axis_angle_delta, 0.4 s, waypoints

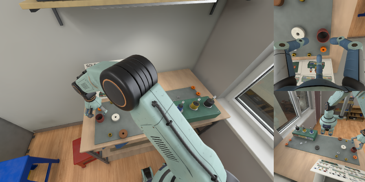R 435 368 919, -1 -1 -100, 56 83 -1, 64, tips 0 -40 142, 34 20 142, -35 20 142. Base. Camera 48 194 1534, 63 -13 -76, -21 -98 0

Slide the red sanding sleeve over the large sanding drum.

position: 0.2 1.5 -4.3; rotation: 0.69 -0.66 0.30 0.6; gripper: 6.3; thumb: 0.0 0.0 0.0; index: 0.0 -0.1 0.1; middle: 0.1 0.0 0.0
base: -0.1 0.0 0.0
